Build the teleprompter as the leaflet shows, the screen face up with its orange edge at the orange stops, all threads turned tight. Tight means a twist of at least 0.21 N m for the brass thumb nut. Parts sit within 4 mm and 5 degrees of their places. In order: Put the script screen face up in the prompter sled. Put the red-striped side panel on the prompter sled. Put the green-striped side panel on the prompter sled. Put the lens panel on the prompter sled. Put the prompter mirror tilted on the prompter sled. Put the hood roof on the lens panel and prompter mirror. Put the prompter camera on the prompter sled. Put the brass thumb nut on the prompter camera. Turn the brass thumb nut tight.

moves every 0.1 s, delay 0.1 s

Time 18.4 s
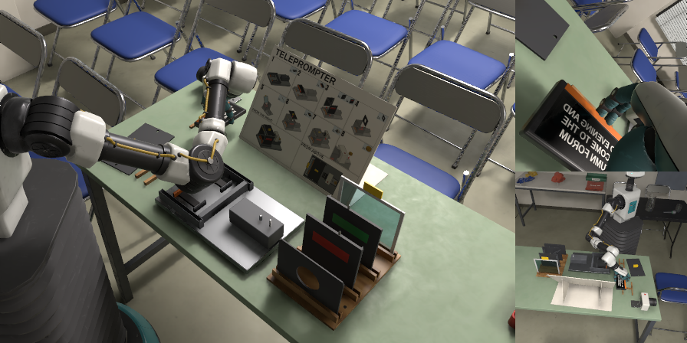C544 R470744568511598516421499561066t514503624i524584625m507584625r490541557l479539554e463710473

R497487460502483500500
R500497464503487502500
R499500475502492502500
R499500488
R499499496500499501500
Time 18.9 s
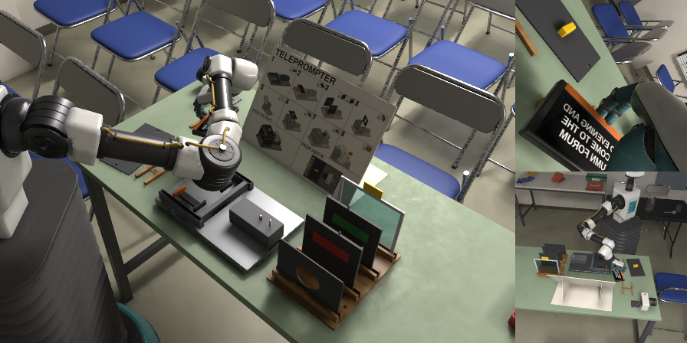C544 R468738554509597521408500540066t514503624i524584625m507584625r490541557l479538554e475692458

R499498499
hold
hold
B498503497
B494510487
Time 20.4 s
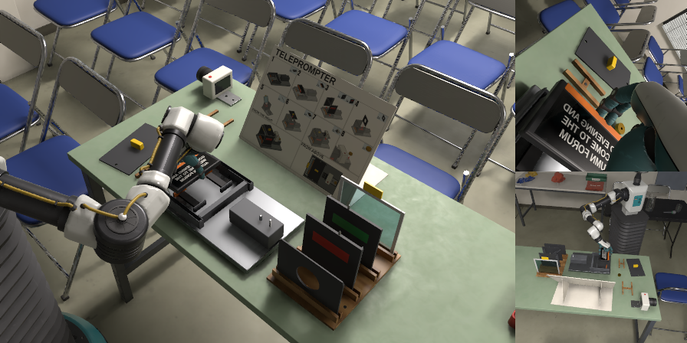C544 R453738499515597518424499565066t514503624i524584625m507584625r490541557l479538554e433689406

B495509488
hold
hold
hold
hold
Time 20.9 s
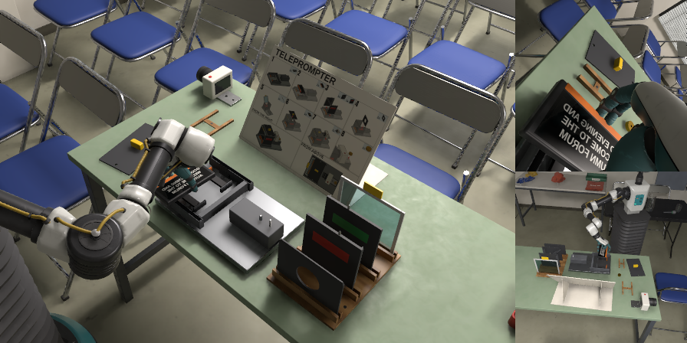C544 R451739492515597517428499569066t515503624i524584625m507584625r490541557l479538554e425689400

hold
hold
hold
hold
R503501504
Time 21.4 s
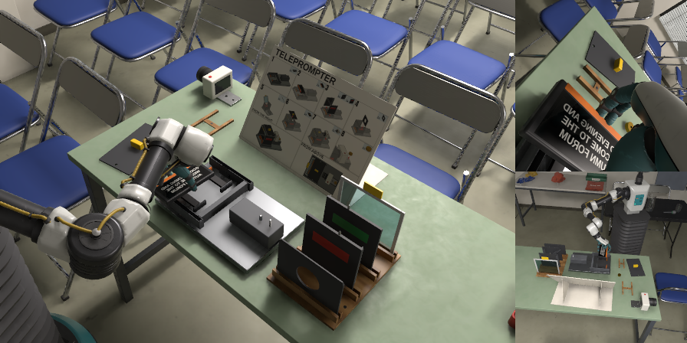C544 R451738492515597517428499569066t515503624i524584625m507584625r490541557l479538554e425689400

R508505509501499500500
R515511516502498501500
R519515520503498501500
R519516521503498501500
R516514518502498501500
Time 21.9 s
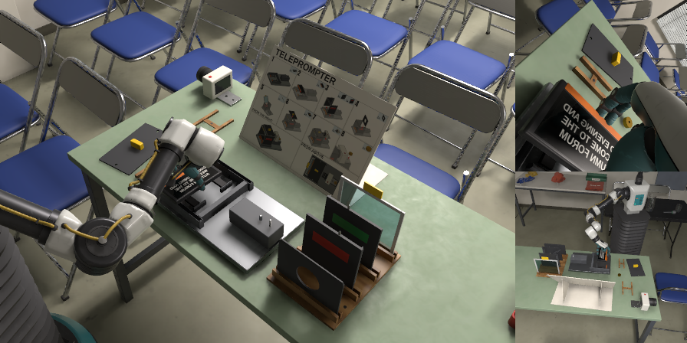C544 R456743497513597520426496568066t515503624i524584625m507584625r490541557l479538554e422702411

R511509513
R506504508501499500500
hold
R501498500
hold
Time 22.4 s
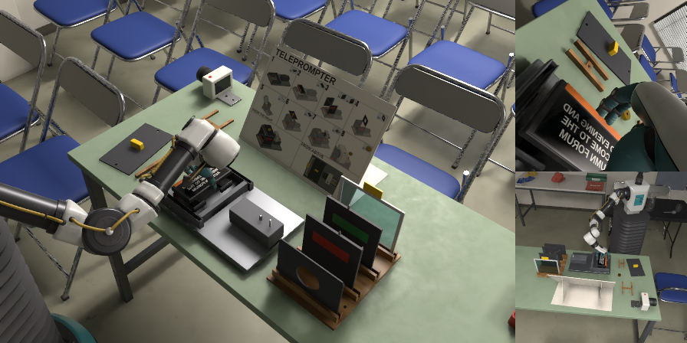C544 R462748503512597522425494566066t515503624i524584625m507584625r490541557l479538554e419708424

hold
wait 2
R498497499
hold
R498496498
hold
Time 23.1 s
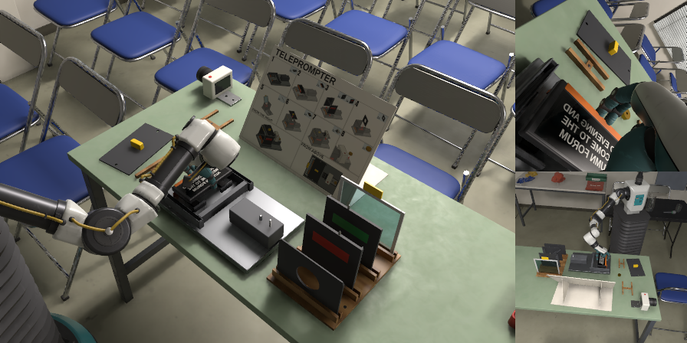C544 R462748503512597522425494566066t515503624i524584625m507584625r490541557l479538554e419708424

hold
hold
R498503500
R498509500
R497512500
R498510500
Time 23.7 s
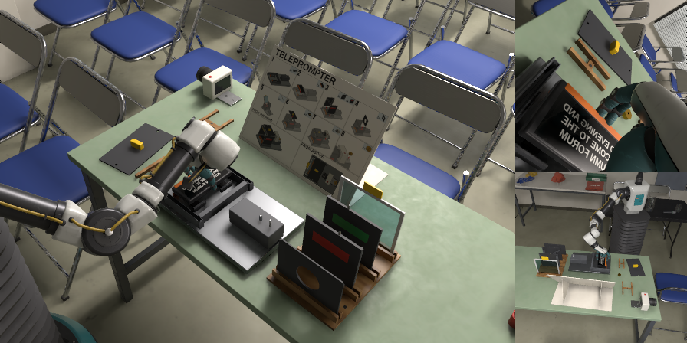C544 R462749503512597522425494566066t515503624i524584625m507584625r490541557l479538554e419709424

R499508499
R499506499
R498503499500500499500
hold
hold
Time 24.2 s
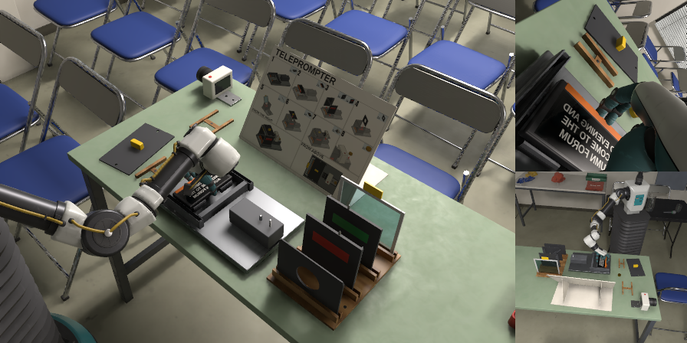C544 R462754503512597522425494566066t514503624i524584625m507584625r490541557l479538554e418711425

Rt499519500i500506500m500500499l500499501
Rt494484497i500509500m501517500
Rt494485498i500511500m501517500
Rt494482497i500509500m502517499
Ri499505500m499507499
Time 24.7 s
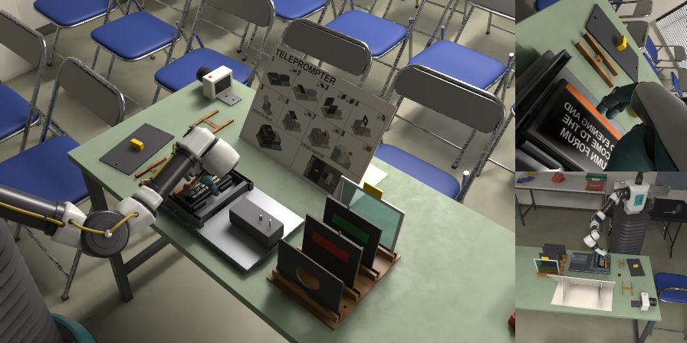C544 R462754503512597522425494566086t510494623i524593625m507597626r490541557l479538554e418711425

Rt500501501i498504500m497500500
Rt501506502m497496501
Rt501507502i498501500m498496501
Rt501505501i499500500m499498500
Ri499500500
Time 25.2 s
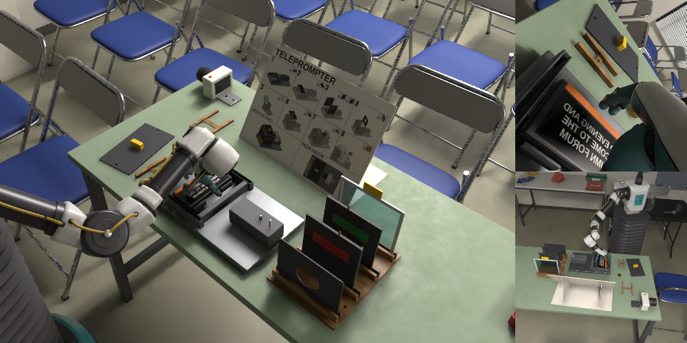C544 R461754503512597522425494566094t509492623i522600625m505601625r490541557l479538554e418711425

Rt500501500
hold
hold
R498488498t506512501i503489500m502488500r500500509l500502505
R499476496500501500500
R503461492499503499500t505510500i502490500m501488500l500501504
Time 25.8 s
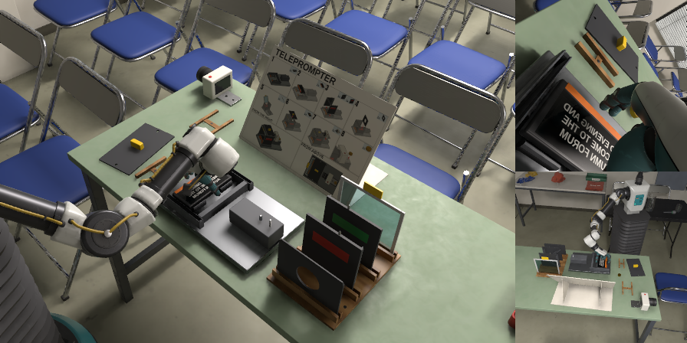C544 R461754503512597522425494566086t510497624i522597626m505597625r490540559l479538555e418711424

R509453488498507498500t501509500i500489500m500488500
R518452484496512497500t500510500i500489500m500488500
R525455482495517496500t500511500i500489500m500488500
R530457480493519495500t500509500i500495500m500495500
R531459480493520494500t500502500i500494500m500496500
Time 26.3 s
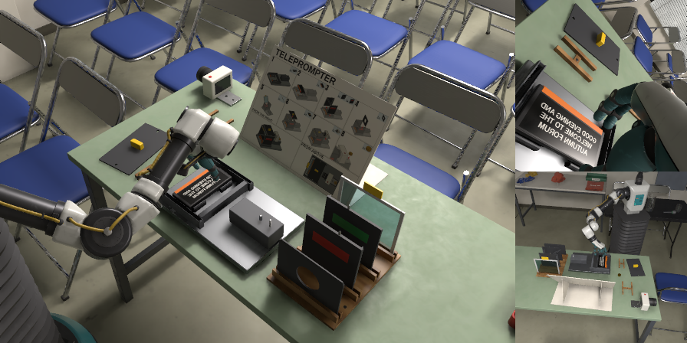C544 R468734497519597516435500576048t515515625i524578626m506577625r490541566l479539559e424700416

R532459479493520494500t500503500
R531459479493520494500t500502499
R532460479493520493500t501512498i499494499m500494499r500500498l500500498
R531463479493520493500t500503499i500498499m500498499r500500499l501500500
R532470478494520493500t500499500i500501500m500501500r499500500l500500501
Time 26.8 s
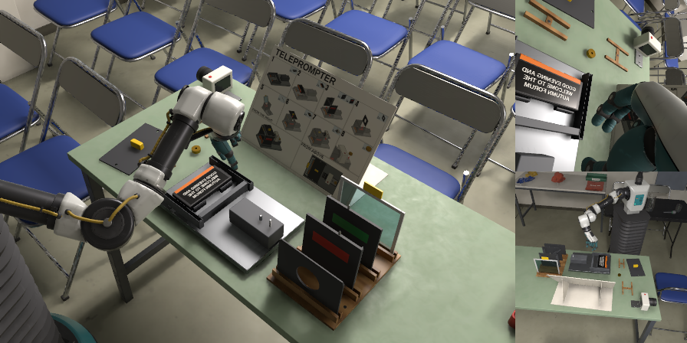C544 R484716487529596497463515592035t515522624i524571625m506572625r490541566l478539559e427691415

R531477477495519492500r500500501
R531486476495519491500
R530493475496519490500
R531498474497519490500
R530499473497519489500
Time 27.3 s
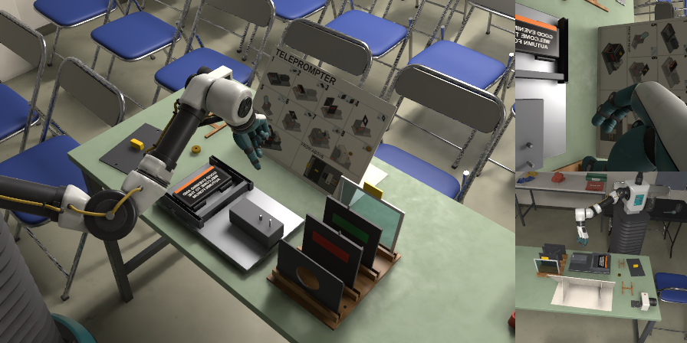C544 R499706475537590478497525597036t515521624i524572625m506572625r490541566l478539560e428689419

R530499472498518488500
R529500472498518487500
R528502472499517486500
R527504473499517486500
R525507473500516485500
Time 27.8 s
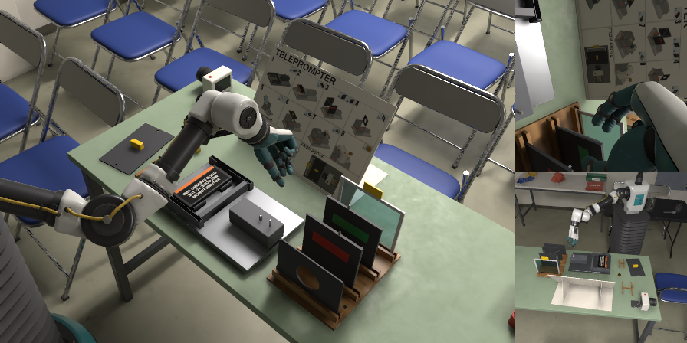C544 R515707461544582463530525592036t515521624i524572625m506573625r490541566l478539560e428689413

R524509474501515484500
R524511473501514483500
R524512474501514483500
R522512475501513484500
R519511479501512486500
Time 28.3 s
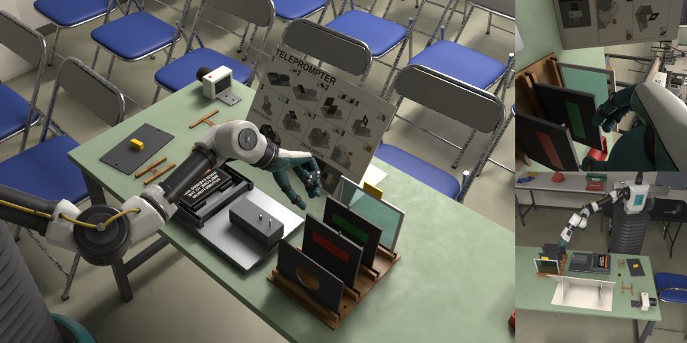C544 R527712448552570451557513581036t515521624i524572625m506573625r490541566l478539560e426689405

R514507484500508489500
R508505490500505493500
hold
R499500498500501499500
R498498499
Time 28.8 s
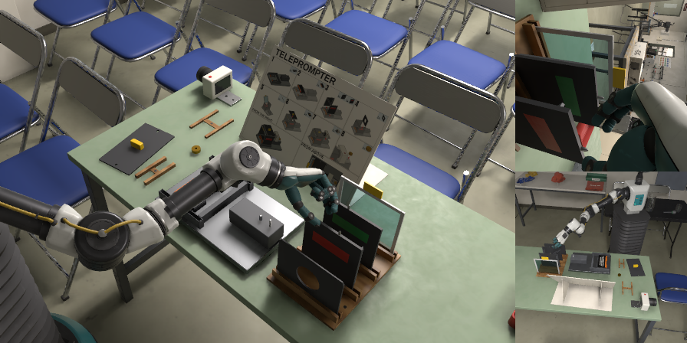C544 R534716441556562445568503573036t515521624i524572625m506573625r490541566l478539560e425694407

hold
hold
R502505498
R505513495499500499500
R507523493
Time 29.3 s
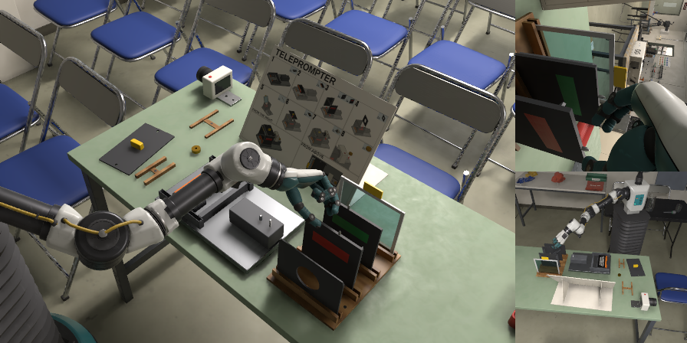C544 R535717441556562445568503573036t515521624i524572625m506573625r490541566l478539560e425695407

R508524492
R506521492
R504514494
R501507496
hold
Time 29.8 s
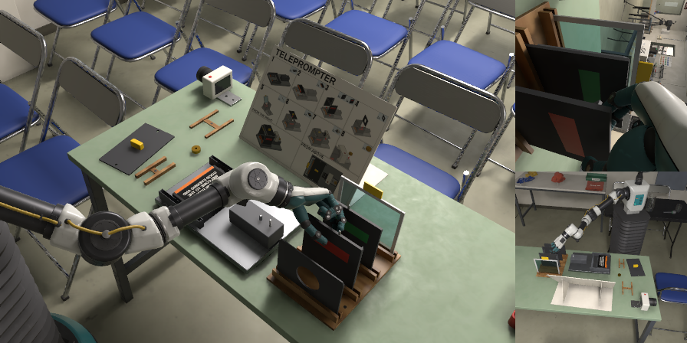C544 R539727438556561444569504573036t515521624i524572625m506573625r490541566l478539560e424700413

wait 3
Rt500504500i500495500m500495500
hold
Rt500504500i500495500m500495500
Rt500503500i500495500m500495500
Rt500503500i500495500m500495500
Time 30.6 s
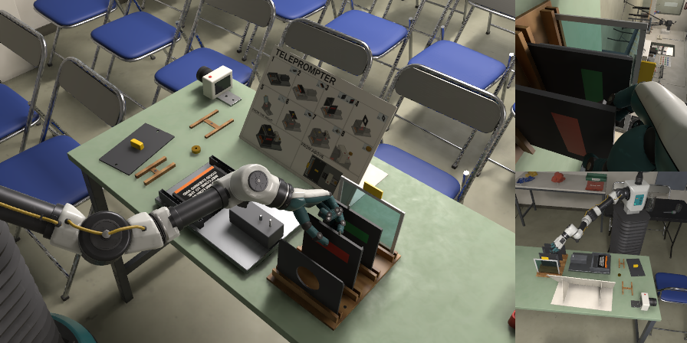C544 R539728437556561444568503573028t515525624i524567625m506568625r490541566l478539560e423700413

Rt500503500i500495500m500495500
Rt500503500i500494500m500495500
Rt500503500i500494500m500495500
Rt500503500i500494500m500495500
Rt500498500i500494500m500495500
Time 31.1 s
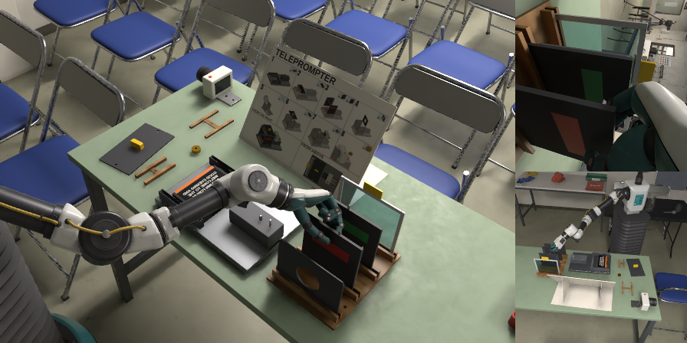C544 R539728437556561444568503573016t515529624i524559626m506560625r490541566l478539560e423700413

Ri500494500m500495500
Ri500495499m500495500
Rm500495500
Rt501511498i499495498m500497498r500500499l501500499
Rt500506500i500499500m500498500r499500500l501500500
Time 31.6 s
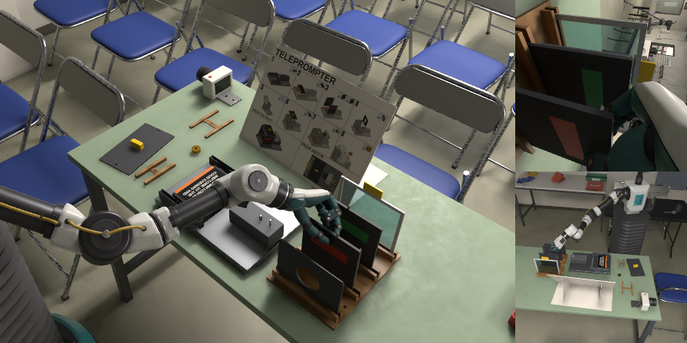C544 R539728437556561444568503573010t515527624i524551625m506552625r490541566l478539560e423700413

Rt500505501i500500501
Rt501509498i498495498m500496498r500500499l500500499
Rt502524490i496487493m499489493r500500497l500500498
Rt505536481i495481489m498483488l501500497
Rm498484490r500500497
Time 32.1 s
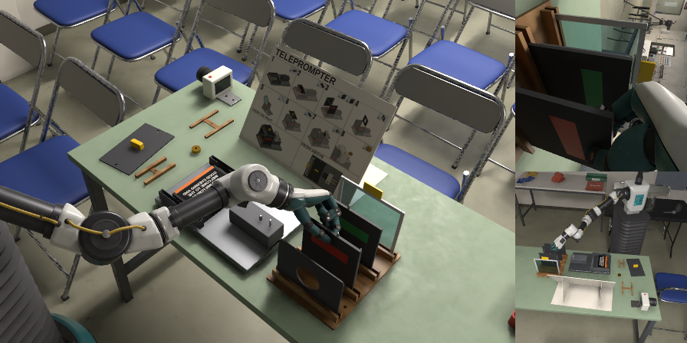C544 R539728437556561444569503573001t515534624i523550625m507550624r490540565l479539559e423700413

Rt505535482i495480490m497483490r500500497l501501497
hold
Rr500500497l500500498
Rl500500498
Rr500501497l500500498
hold
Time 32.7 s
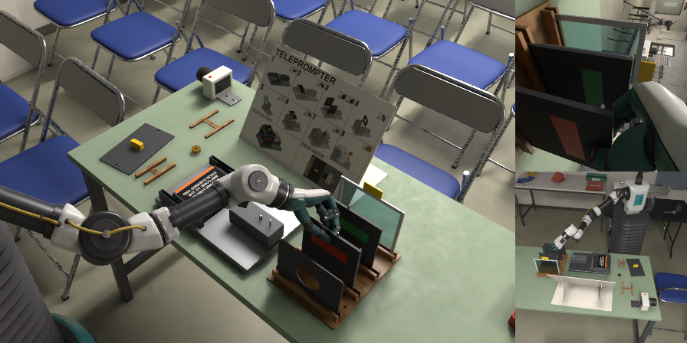C544 R539728438556561444568503573000t516534623i523549625m506549624r490540559l479540554e423700413

Rr500501498l500501498
hold
hold
R497497499r499501499l500501499
hold
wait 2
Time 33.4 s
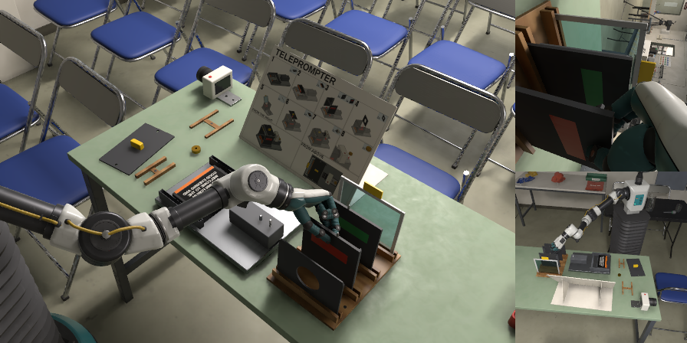C544 R539728437556561444568503573000t516534623i523549625m506549624r490542556l478541551e423700413

Rm498484490r500501499l502497503
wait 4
Rt504536482
hold
hold
hold
R498490499
R498482499
R497473499
R496471499
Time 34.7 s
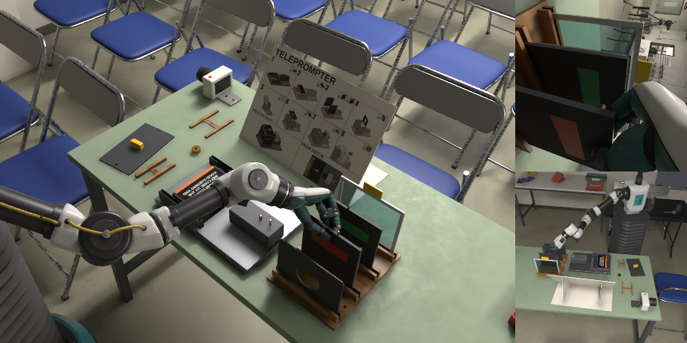C544 R539725437556561444568503573000t516534624i523549625m506549624r490543556l479538554e424699412

R497475499
R498483499
R498490500
hold
hold
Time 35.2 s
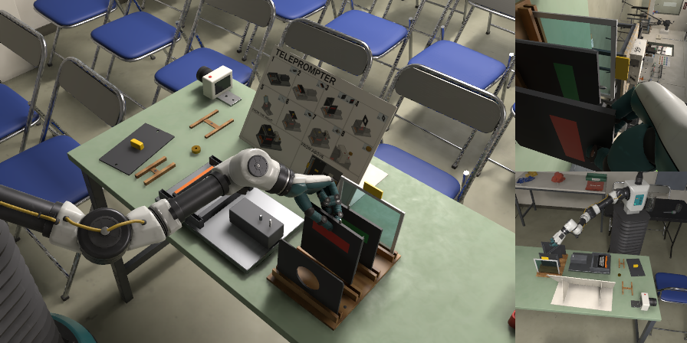C544 R539716437556561444568503573000t515534624i523549625m506549624r490543556l479538554e425695410

hold
R494491505
R489483512498499500500
R483472522497497500500
R478466528496496501500
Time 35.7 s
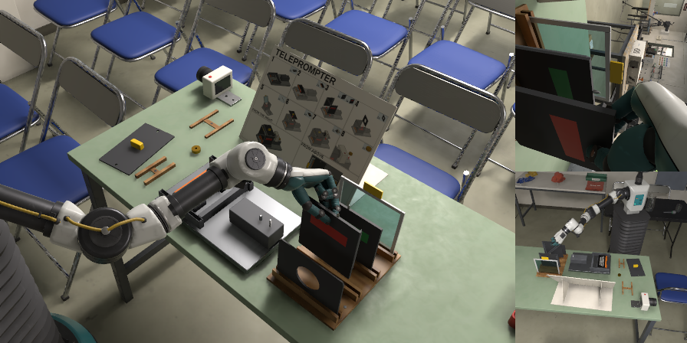C544 R537713440557560444568504573000t515534623i523549625m506549624r490543556l479538554e425695411

R474461533496495501500
R472462536495495501500
R468468538495495500500
R464477541495495500500
R460486542495495499500
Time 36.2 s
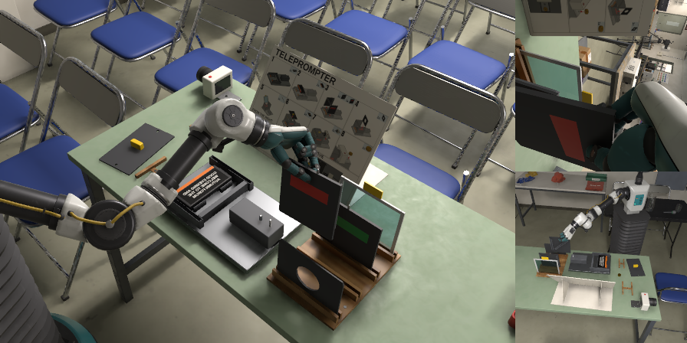C544 R525698457561557444562511578000t515534623i523549625m506549624r490543556l479538554e426696418

R457493541496495499500
R455497539497496499500
R453498536498497498500
R451498534499497498500
R449498531499498498500
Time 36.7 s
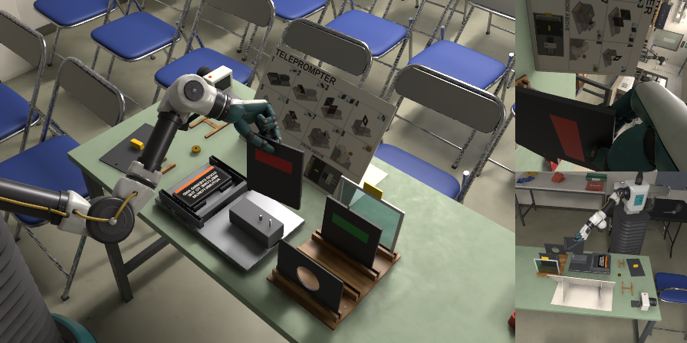C544 R505695476566552446556513582000t515534623i523549625m506549624r490543556l479538554e420706430

R446498527500499498500
R444498523501500498500
R443498517503502498500
R441499512504503498500
R441503506505505499500
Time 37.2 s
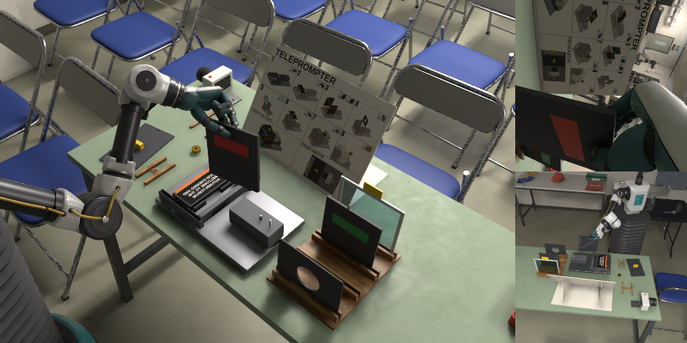C544 R480695488568551448556510582000t515534623i523549625m506549624r490543556l479538554e409718443

R443509501506505499500
R448520496506506500500
R454530493506506501500
R462534492505506502500
R469531492504505501500
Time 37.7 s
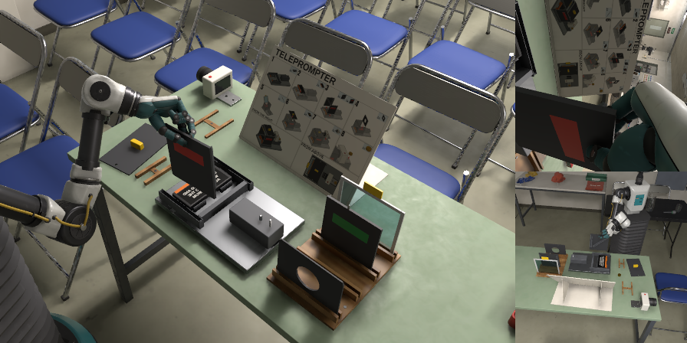C544 R456704488564556448563501578000t515534623i523549625m506549624r490543556l479538554e390731449

R478522494503504501500
R486513496502503501500
R493505498
hold
hold
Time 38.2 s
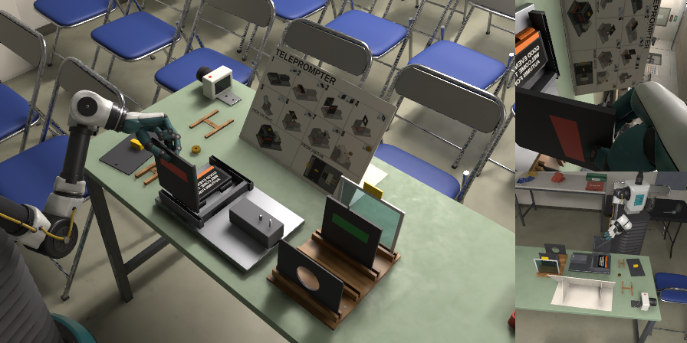C544 R448713486561559447566499575000t515534623i523549625m506549624r490543556l479538554e379738446

hold
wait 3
R499499500
hold
hold
hold
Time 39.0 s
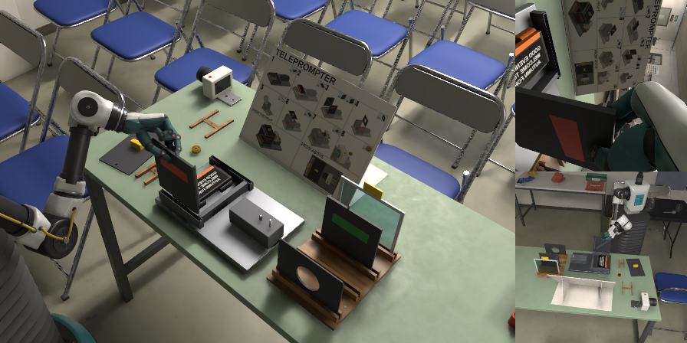C544 R448713486560559447566499575000t515534623i523549625m506549624r490543556l479538554e379738446

R499504499
R500511499501499500500
R500517498
R499516498
R498515498
R497513498501500499500
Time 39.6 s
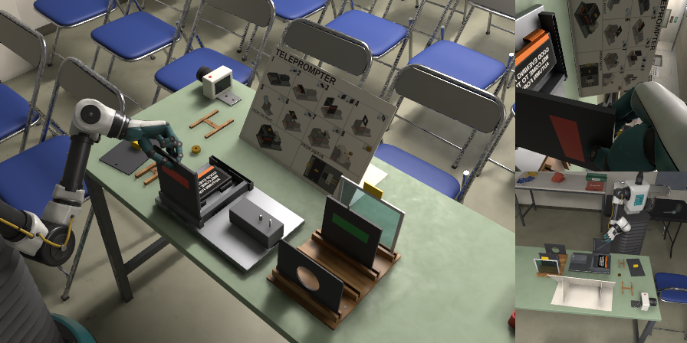C544 R449719486561560448566499575000t515534623i523549625m506549624r490543556l479538554e378740441

R496511498502500498500
R496509498
R499504500500500500500
R501501502498500502500
hold
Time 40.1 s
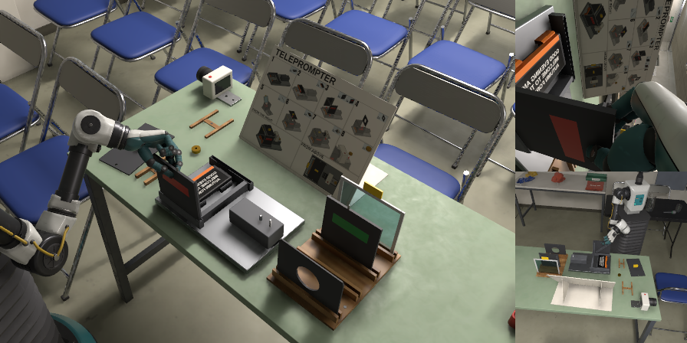C544 R448725485562560449566497575000t515534623i523549625m506549624r490543556l479538554e375742437

hold
hold
hold
Rt497496499i501507501m501509501l500499501
Rt495481499i500508501m501508500
Ri499508501m502508500
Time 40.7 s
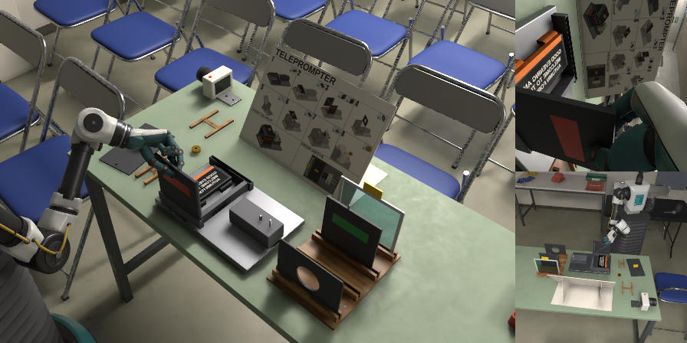C544 R449725485561560448566499575004t515533623i524552625m506552624r490543556l479538554e376741438

R499499500t497483500i499508501m501509500
Rt499499501i499508501m499510501
Rt500505501i499508500m498511501
Rt500507501i499508500m497509501
Ri499508499
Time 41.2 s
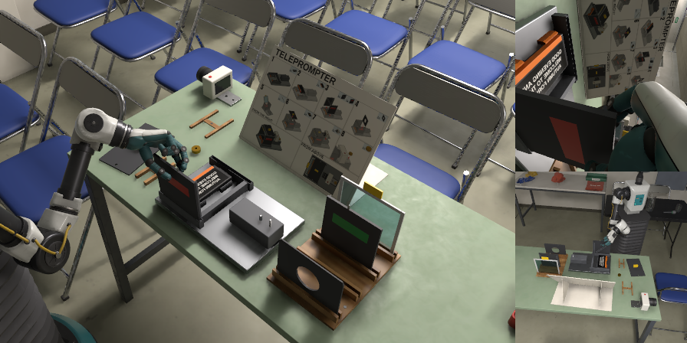C544 R449725486561560448566499575031t510520624i522564626m506568625r490543556l479537554e375741438

hold
hold
hold
hold
hold
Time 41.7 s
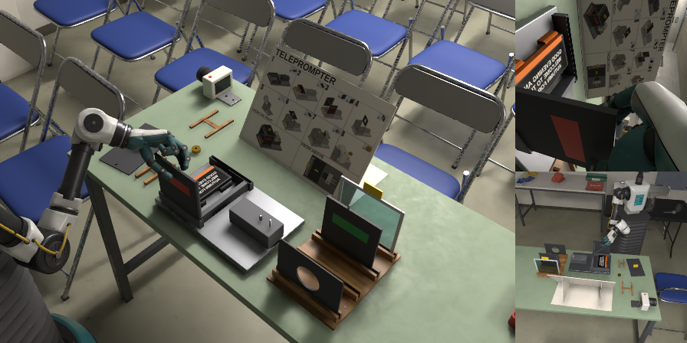C544 R449725486561560448566499575034t510523624i521571625m504571626r490543556l479537554e375741438

hold
R496491502t505499501i502501500m502501500r500498507l500502505
R493482505
R491469509t504499500i502501500l500501504
R493461510499501501500
R505457511498501501500r500500502
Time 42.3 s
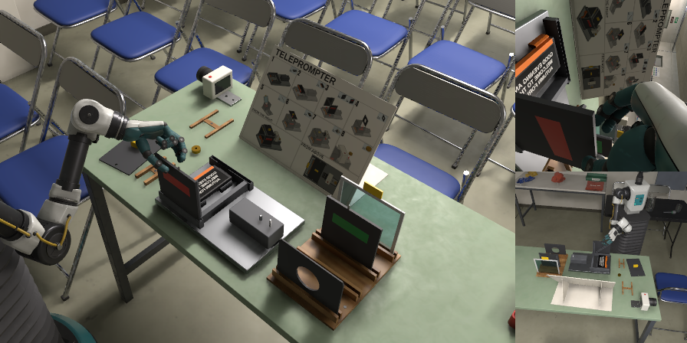C544 R447718488561560448566499575036t515522625i523572626m506572626r490541562l478539559e375740443

R519462512497501502500
R533482513496501502500r500500502
R537505513496501502500r500500502
R530529509497501501500
R517541505r500499501
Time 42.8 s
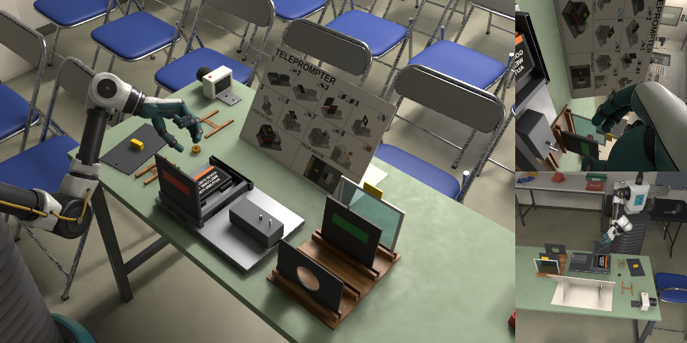C544 R459710494557559443567506574036t515521624i524572626m506572626r490541565l478539559e386731455

R507545503500500500500
R503537502
R502526501500500500500
R501516500
R500507500
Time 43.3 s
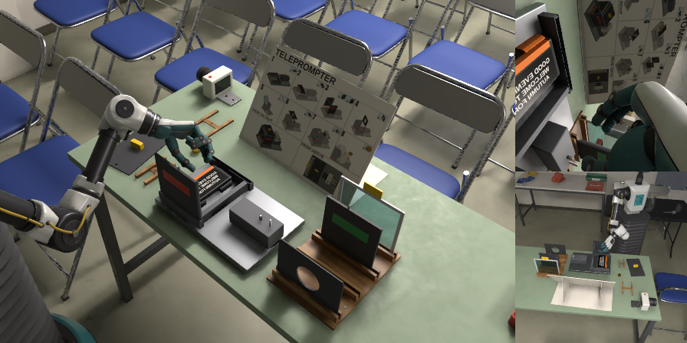C544 R463727495557558442568507573036t515521624i524572626m506572626r490540566l478539559e385735448

R499502500
hold
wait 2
R499496499
R499490499e501492499
R499482499e500483499
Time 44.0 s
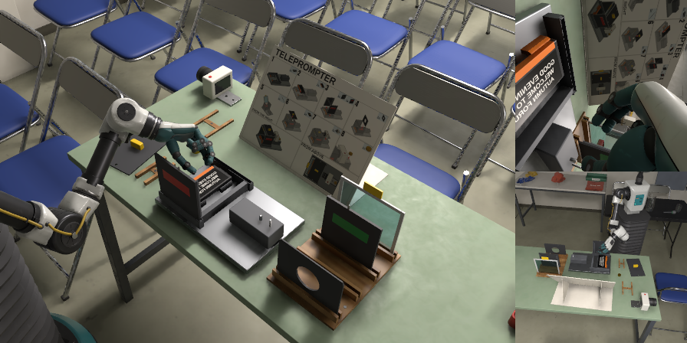C544 R463729495557559442568507573036t515521624i524572626m506572626r490540566l478539559e384735447

R498473500e500475499
R498469500e500472500
R498469500e501472500
R499471500e501473499
R499475499e500475498
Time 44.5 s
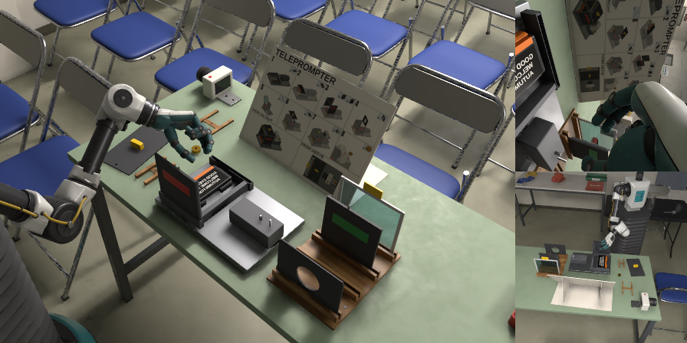C544 R463717495557559442567506574036t515521624i524572626m506572626r490540566l478539559e384725448

R499477499e500476497
R499477499e499476497
R498476500e499475498
R498477500e499475498
R498476500e500475498
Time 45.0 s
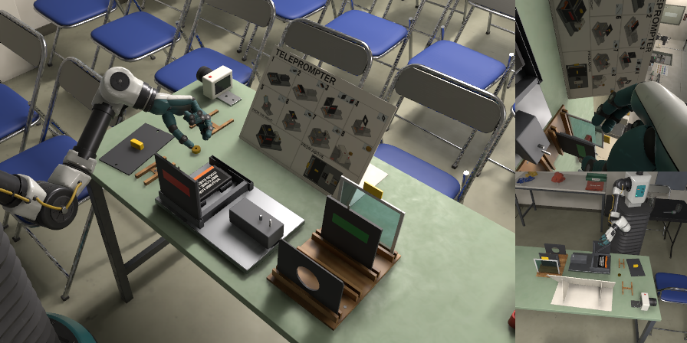C544 R463706495557559442568507573036t515521624i524572626m506572626r490540566l478539559e384713447

R499478500e500476497
R499481499e499477496
R499489499e499484496
hold
hold
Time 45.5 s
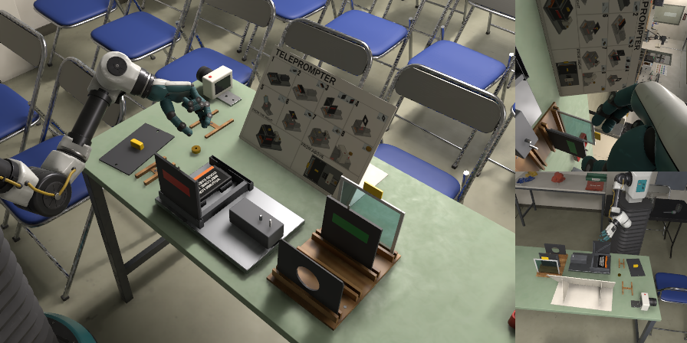C544 R463697495557559442568507573036t515521624i524572626m506572626r490540566l478539559e383702447

hold
hold
hold
hold
B500496500
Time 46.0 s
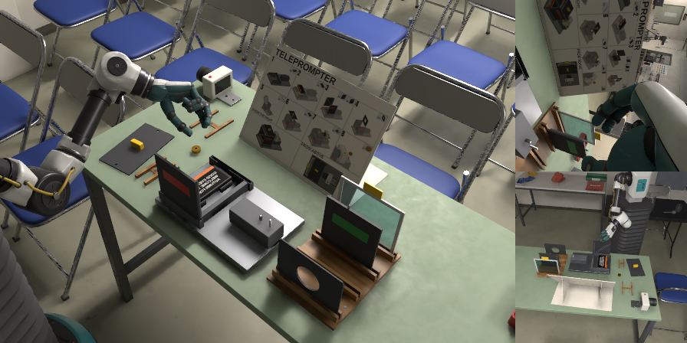C544 R463698495557559442568507573036t515521624i524572626m506572626r490540566l478539559e383702447

B499491500
R500498499 B499484500
B499478500
B499471501
B498466501
